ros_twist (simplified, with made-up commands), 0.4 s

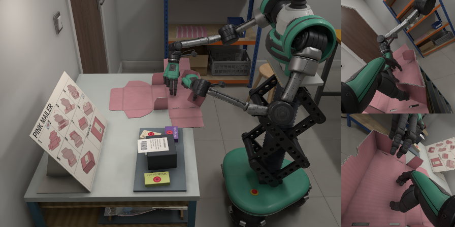R 550 -42 17, 0 0 -100, 18 98 0, 58, tips 15 12 124, 24 86 125, 6 83 125, -10 40 64, -21 39 59. L 471 59 77, 13 -46 -88, -23 85 -48, 88, tips 16 4 125, 24 -98 126, 6 -99 125, -10 -40 66, -22 -39 59. Base. Camera 575 1402 901, 0 -81 -58, -100 0 0

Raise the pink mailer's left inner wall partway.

right_twist: {linear: {x: 0.000, y: 0.000, z: 0.000}, angular: {x: 0.00, y: 0.00, z: 0.00}}
right_gripper: {position: 0.062}
right_thumb: {thumb_x: 0.000, thumb_y: 0.000, thumb_z: 0.000}
right_index: {index_x: 0.000, index_y: 0.000, index_z: 0.000}
right_middle: {middle_x: 0.000, middle_y: 0.000, middle_z: 0.000}
right_ring: {ring_x: 0.000, ring_y: 0.000, ring_z: 0.000}
right_little: {little_x: 0.000, little_y: 0.000, little_z: 0.000}
left_twist: {linear: {x: -0.038, y: 0.210, z: -0.004}, angular: {x: -0.20, y: -0.05, z: 0.07}}
left_gripper: {position: 0.088}
left_thumb: {thumb_x: -0.003, thumb_y: 0.002, thumb_z: 0.000}
left_index: {index_x: 0.000, index_y: 0.000, index_z: 0.000}
left_middle: {middle_x: 0.000, middle_y: 0.000, middle_z: 0.000}
left_ring: {ring_x: 0.000, ring_y: 0.000, ring_z: 0.000}
left_little: {little_x: 0.000, little_y: 0.000, little_z: 0.000}
cmd_vel: {linear: {x: 0.000, y: 0.000}, angular: {z: 0.000}}
